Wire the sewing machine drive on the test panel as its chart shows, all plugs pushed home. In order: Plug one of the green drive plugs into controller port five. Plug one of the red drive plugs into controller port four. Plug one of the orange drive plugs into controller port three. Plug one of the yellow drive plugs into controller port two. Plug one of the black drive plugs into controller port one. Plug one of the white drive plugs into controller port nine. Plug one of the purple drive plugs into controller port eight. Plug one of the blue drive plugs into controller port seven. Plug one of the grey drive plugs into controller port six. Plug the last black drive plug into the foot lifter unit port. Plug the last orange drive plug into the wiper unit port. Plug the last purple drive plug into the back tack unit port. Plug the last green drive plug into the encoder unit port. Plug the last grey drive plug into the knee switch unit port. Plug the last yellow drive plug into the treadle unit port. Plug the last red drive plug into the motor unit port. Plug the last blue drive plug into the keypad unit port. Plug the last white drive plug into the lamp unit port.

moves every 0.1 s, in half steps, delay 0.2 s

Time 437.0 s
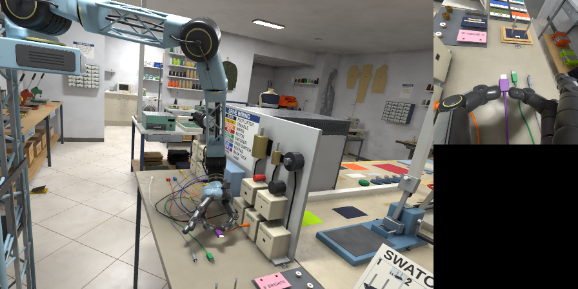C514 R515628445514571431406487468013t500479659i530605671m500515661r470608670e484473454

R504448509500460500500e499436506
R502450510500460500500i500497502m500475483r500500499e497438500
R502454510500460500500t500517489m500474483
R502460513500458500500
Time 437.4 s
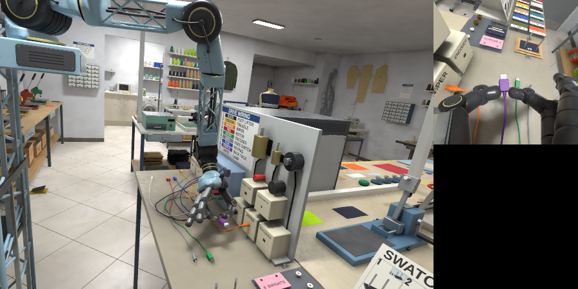C514 R516618447532571437418487444013t500479659i530602672m500515661r470611668e484460456

R501468516500458500500t500518489i500497501m500473482r500502499
R501474516499460498500
R500480517499460498500t500519488i500497501m500472481
R500484517500460500500t500519487i500498501m500471480r500502498
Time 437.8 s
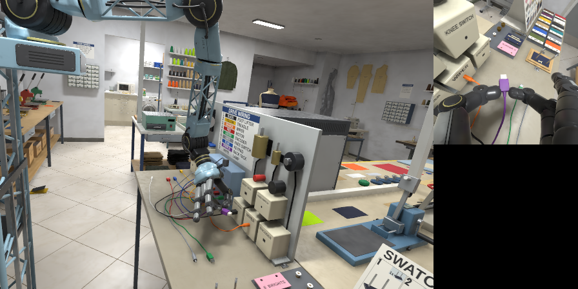C514 R517610450548571449438487423012t500479659i530599674m500515661r470606672e483450456

R499486520502458499500
R499486520502458499500
R498488518502458499500t500520487i500498501r500503498
R501486519502460499500
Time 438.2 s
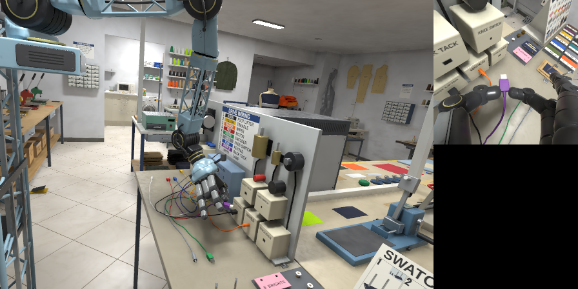C514 R517607454561571465462487408012t500479659i530596675m500515661r470604673e482445456

R500488517502460499500
R501488519502458499500
R504488519500458500500
R505488518500460500500
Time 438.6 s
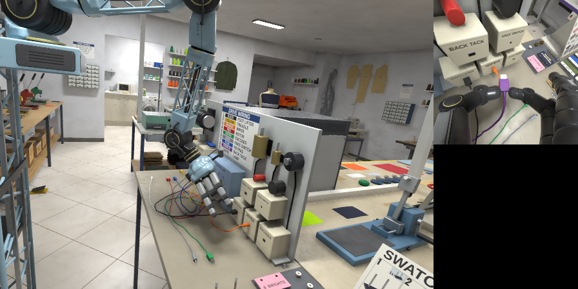C514 R517604458569571483489487401012t500479659i530595676m500515661r470605672e482442453

R514492524502462499500
R525498529502466499500
R540504533502474499500
R548508535500482500500
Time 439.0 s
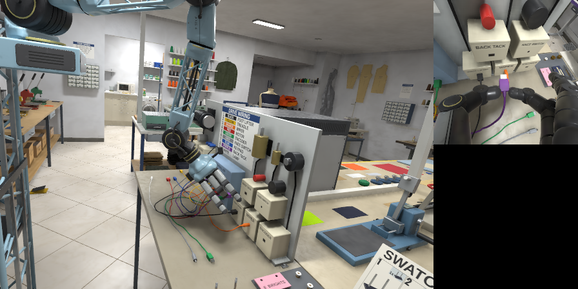C514 R519602464571570503516487402012t500479659i530595676m500515661r470605672e481440448

R544508528501490502500
R534504518
R517500507
hold
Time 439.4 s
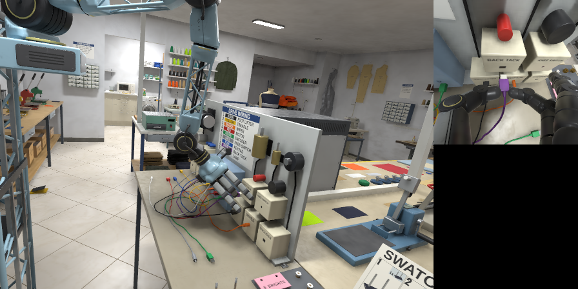C514 R528604470570571511527487405012t500479659i530595676m500515661r470605672e481440448

R501498502
hold
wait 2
R506498501502496499500
R511498502503494498500
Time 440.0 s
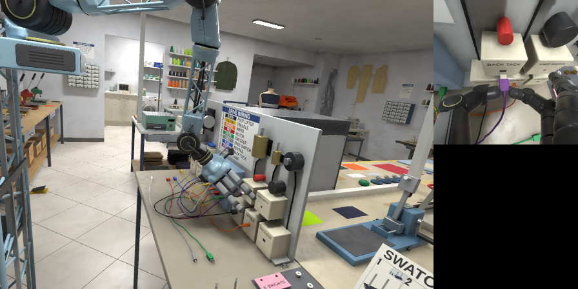C514 R529604470570571511527488405012t500479659i530595676m500515661r470605672e481440449

R514498502
R512498504502498499500
R509498506
R508500504
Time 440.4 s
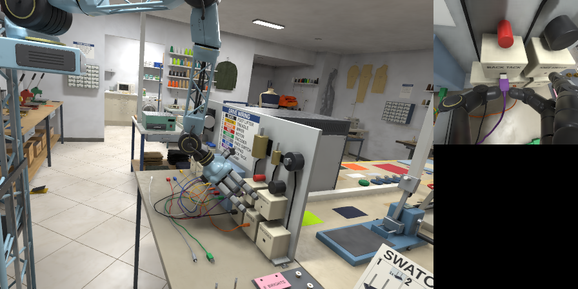C514 R531604471570570514530489405012t500479659i530595676m500515661r470605672e481441447

hold
hold
hold
R506500501497500500500
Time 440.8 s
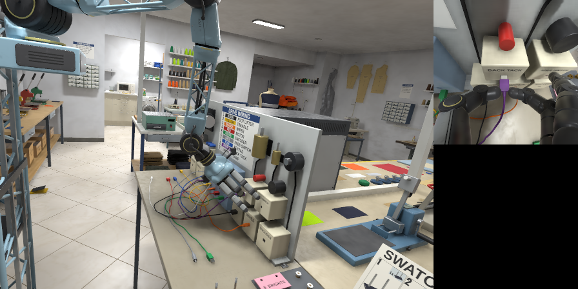C514 R532603472570570514530489405012t500479659i530595676m500515661r470605672e481441447

R506500501497502500500
R506498501497502500500
R506500501497502500500
R507500500496502498500
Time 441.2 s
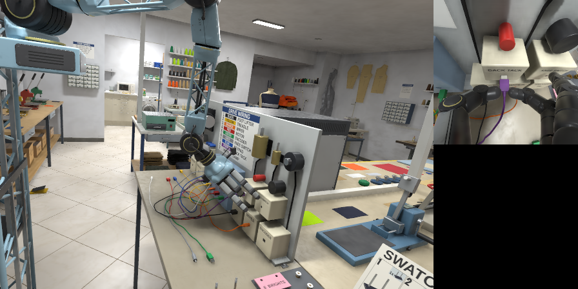C514 R532603472570570513530488405012t500480659i530595676m500515661r470605672e481441448

R507500500496504498500
R508500501496504501500
R508500501496504501500
hold
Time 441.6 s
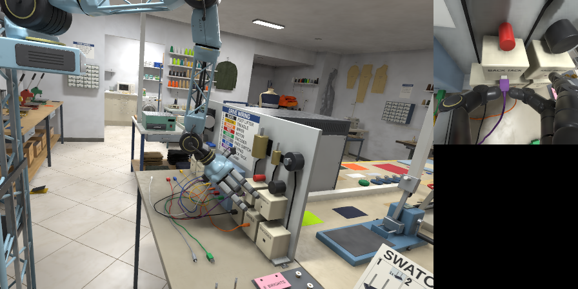C514 R532603472571570511528486405012t500480659i530595676m500515661r470605672e481441450

R510500500496504498500
hold
R510500500496504498500
R510500500494504499500
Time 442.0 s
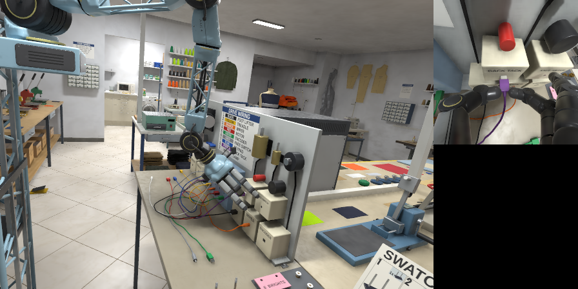C514 R532603472571570508527484405012t500480658i530595676m500515661r470605672e481440453

hold
R510500500497502500500
R510500500497504500500
R510500500496504498500
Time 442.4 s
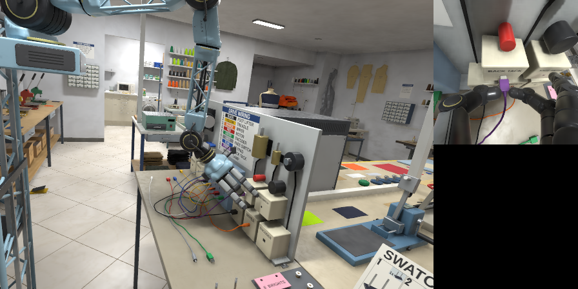C514 R532603472571570505525481405012t500480658i530595676m500515662r470605672e481440456

R511500502494504499500
Rt500518489m500469478
R508500501497502500500
R511500502497502500500
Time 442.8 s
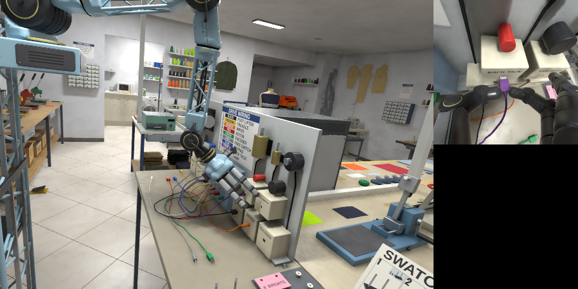C514 R533603472571570502523479405012t500481657i530595676m500516662r470605672e481440459

R517498503
R519496503m500469476
R521498505
R523500506
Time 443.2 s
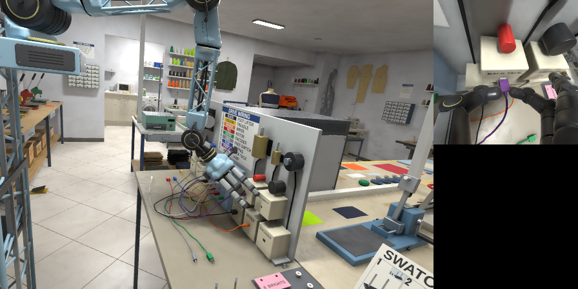C514 R533603472571571501523478405012t500481657i530595676m500516663r470605672e481439461

R523502506
R523504506
hold
R522506504
